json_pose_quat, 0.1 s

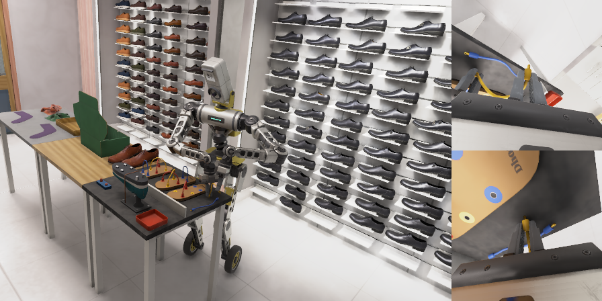R 389 142 27, 18 16 -97, -78 63 -3, 11. L 468 234 129, 35 -4 -94, 92 22 33, 12. Base. Camera 1880 913 944, -85 -39 -36, -45 89 10
{"right": {"position": [0.389, 0.142, 0.027], "rotation": [0.115, -0.428, 0.896, 0.036], "gripper": 0.011}, "left": {"position": [0.468, 0.234, 0.129], "rotation": [0.153, 0.617, 0.767, 0.094], "gripper": 0.012}, "base": [0.000, 0.000, 0.000]}

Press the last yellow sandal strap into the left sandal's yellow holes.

{"right": {"position": [0.390, 0.139, 0.040], "rotation": [0.116, -0.439, 0.890, 0.043], "gripper": 0.000}, "left": {"position": [0.468, 0.232, 0.133], "rotation": [0.162, 0.608, 0.773, 0.087], "gripper": 0.000}}
